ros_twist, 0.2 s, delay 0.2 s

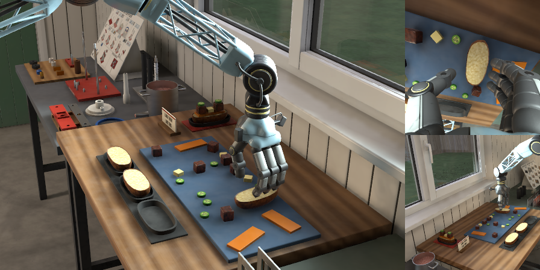R 874 -216 86, -2 1 -100, 14 -99 -1, 74, tips 0 -50 176, 30 47 178, 0 47 178, -30 47 178. Base. Camera 126 -1288 800, 44 79 -42, 87 -49 0

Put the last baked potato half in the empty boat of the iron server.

twist: {linear: {x: 0.001, y: 0.002, z: 0.003}, angular: {x: 0.00, y: -0.01, z: 0.01}}
gripper: {position: 0.074}
thumb: {thumb_x: 0.000, thumb_y: 0.000, thumb_z: 0.000}
index: {index_x: 0.000, index_y: 0.000, index_z: 0.000}
middle: {middle_x: 0.000, middle_y: 0.000, middle_z: 0.000}
ring: {ring_x: 0.000, ring_y: 0.000, ring_z: 0.000}
cmd_vel: {linear: {x: 0.000, y: 0.000}, angular: {z: 0.00}}
